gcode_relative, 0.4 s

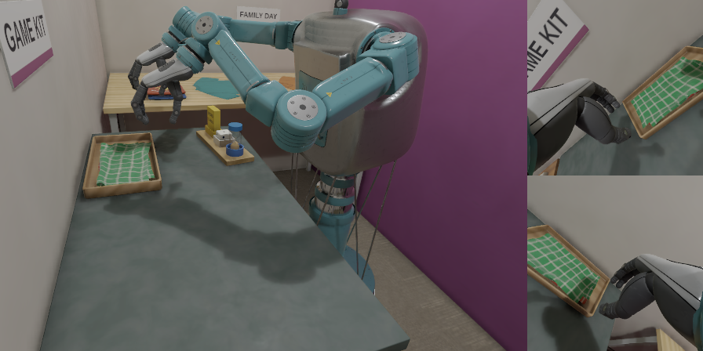R 602 -166 178, 9 0 -100, 100 2 9, 46, tips 15 16 125, 21 77 125, 4 77 125. L 597 96 177, 10 1 -100, -100 -2 -10, 45, tips 15 -16 124, 21 -77 126, 4 -77 125. Base. Camera 637 860 425, -33 -82 -46, -94 34 7

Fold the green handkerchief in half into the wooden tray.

T1 G91 G1 X17.1 Y12.7 Z-30.4 A-0.8 B2.0 C-0.1 S22.7
T1 M100 (thumb) -0.1 13.9 0.0
T1 M100 (index) 0.1 -13.5 0.2
T1 M100 (middle) 0.0 -11.4 0.0
T2 G91 G1 X0.0 Y0.0 Z0.0 A0.0 B0.0 C0.0 S45.7
